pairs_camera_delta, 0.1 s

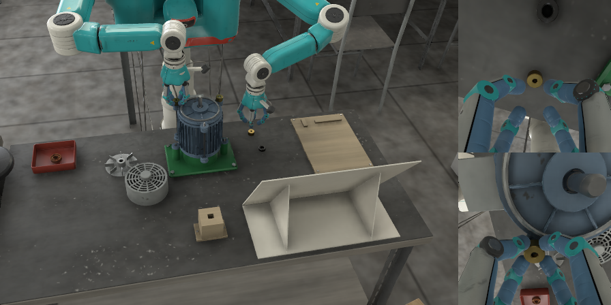R -158 -160 1469, -4 72 69, -62 52 -58, 19, tips 0 -16 124, 16 0 123, 0 17 123, -17 0 124. L 79 -108 1661, -4 73 69, -20 67 -72, 31, tips 0 22 123, 22 0 123, 0 -23 123, -22 0 123. Base. Camera 1118, 4 -73 -69

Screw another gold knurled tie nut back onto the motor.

R: position x=+0 y=-1 z=-1 rotation rx=+0.9 ry=-18.6 rz=-17.5 grip=+5 thumb thumb_x=+0 thumb_y=-3 thumb_z=-1 index index_x=+4 index_y=+0 index_z=-1 middle middle_x=+0 middle_y=+3 middle_z=-1 ring ring_x=-2 ring_y=+0 ring_z=-1 | L: position x=+0 y=+0 z=+0 grip=-1 thumb thumb_x=+0 thumb_y=+0 thumb_z=+0 index index_x=+0 index_y=+0 index_z=+0 middle middle_x=+0 middle_y=+0 middle_z=+0 ring ring_x=+0 ring_y=+0 ring_z=+0
